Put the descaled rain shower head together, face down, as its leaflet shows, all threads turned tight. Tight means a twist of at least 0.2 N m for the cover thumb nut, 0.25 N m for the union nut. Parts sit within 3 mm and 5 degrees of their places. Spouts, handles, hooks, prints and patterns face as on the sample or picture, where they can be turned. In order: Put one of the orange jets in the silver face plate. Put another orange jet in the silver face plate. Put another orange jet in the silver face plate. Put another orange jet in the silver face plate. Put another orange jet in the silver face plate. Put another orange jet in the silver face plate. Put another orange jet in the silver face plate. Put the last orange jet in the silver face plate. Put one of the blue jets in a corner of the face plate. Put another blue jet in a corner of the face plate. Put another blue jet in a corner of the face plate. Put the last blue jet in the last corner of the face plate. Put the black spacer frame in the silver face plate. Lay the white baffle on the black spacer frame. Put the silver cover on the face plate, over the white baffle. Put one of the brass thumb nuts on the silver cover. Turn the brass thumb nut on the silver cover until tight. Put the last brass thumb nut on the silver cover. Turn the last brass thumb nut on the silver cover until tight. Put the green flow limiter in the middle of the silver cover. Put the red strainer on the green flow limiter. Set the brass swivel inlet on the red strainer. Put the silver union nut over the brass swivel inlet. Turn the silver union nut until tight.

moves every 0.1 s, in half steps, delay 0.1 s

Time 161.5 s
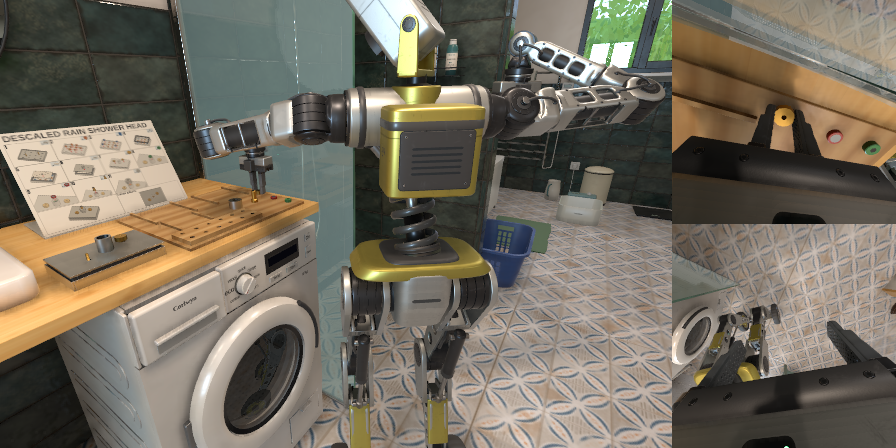C522 R622538506500600500600500507110e672516466 L430592552500600500588500453024e422536481

L499464498500496500500
L496436493500484500500
L491416482500470500500
L480426454500464500500
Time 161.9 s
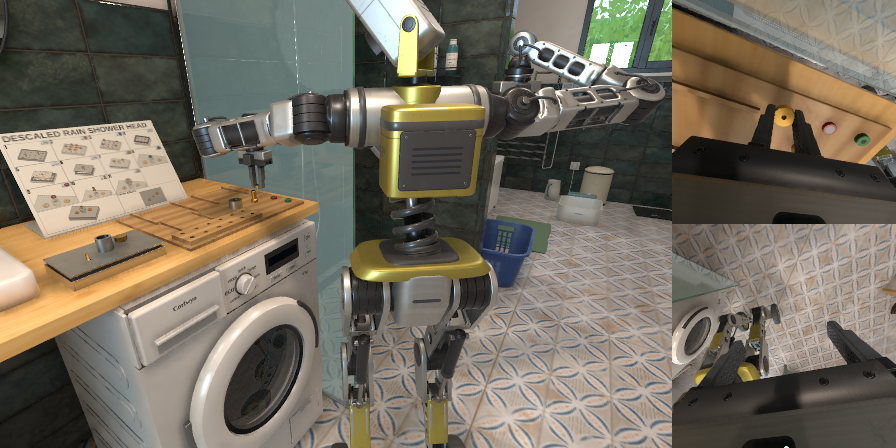C522 R622538506500600500600500507110e672516466 L430585552500600500590500457024e421534480

L466448426500462500500
L456474406500462500500
L452492399499464498500
L451498397499464498500
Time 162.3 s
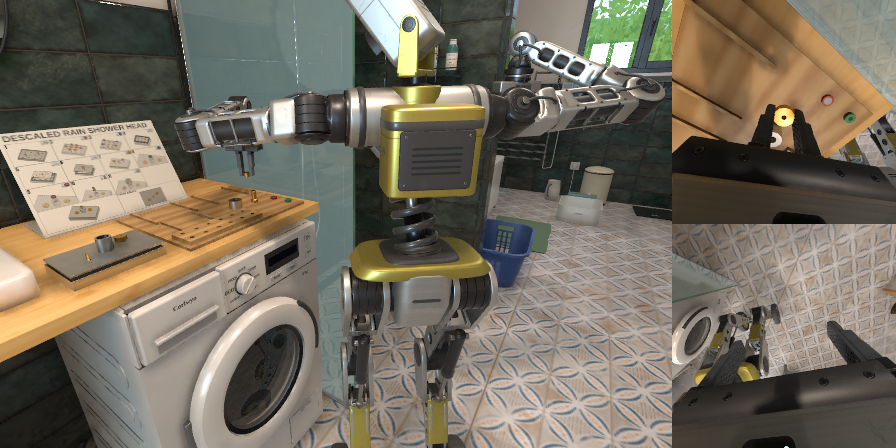C522 R622538506500600500600500507110e672516466 L422573535500600500599500487024e414526461

L451500397500462500500
L454500398498462501500
L454500398497464499500e509456400
L452500399499464498500
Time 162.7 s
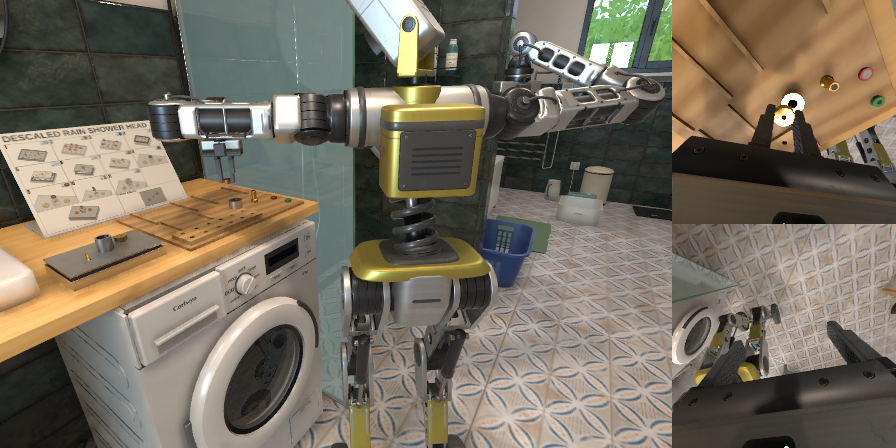C522 R622538505500600500600500507110e672516466 L413573516500600500599500511024e413518443

L451500397500462500500
L451500397500462500500
L452498399500462500500
L452500399500462500500
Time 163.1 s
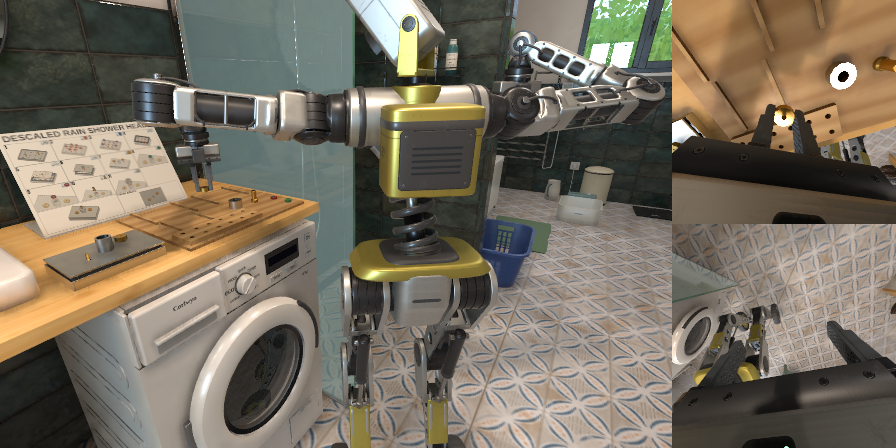C522 R622538506500600500600500507110e672516466 L403573494500600500593500538024e418509424

L453500396498464501500
L451500397498464501500
L452498399500462500500e537490448
L452500399500462500500e535494454
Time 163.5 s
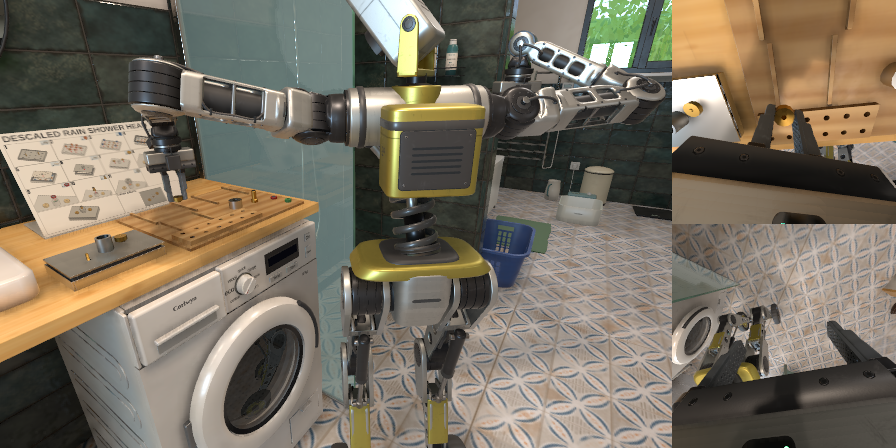C522 R622538506500600500600500507110e672516466 L393573472500600500579500562024e426503410

L453500396500464500500e532498460
L451500397498464501500
L451500397498462501500
L452500399500462500500
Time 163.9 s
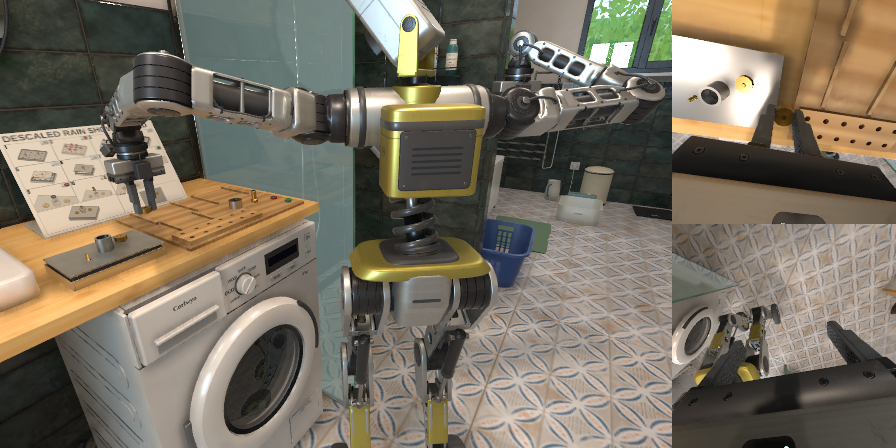C522 R622538506500600500600500507110e672516466 L383573450500600500559500581024e433502401

L452498399500464500500
L454500402498464501500
L459500411498462501500
L469502433500462500500
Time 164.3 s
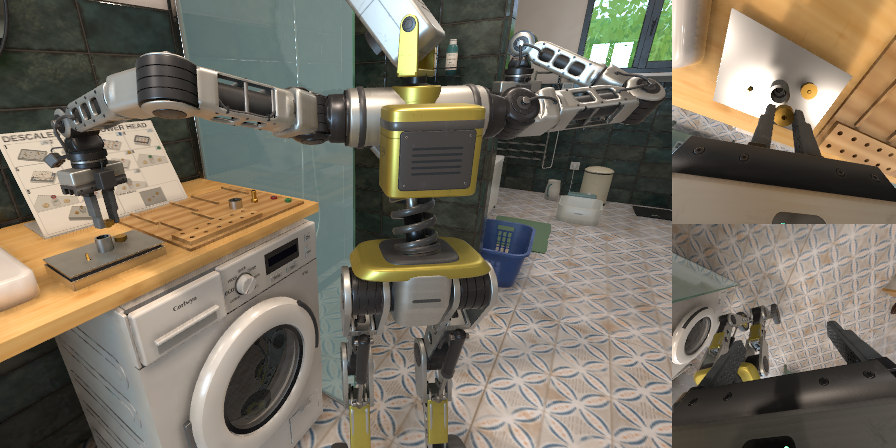C522 R622538505500600500600500507110e672516466 L373573428500600500534500594024e436503398

L481502456500458500500
L490502480498432501500
L496500493498404501500
L500498500500392500500
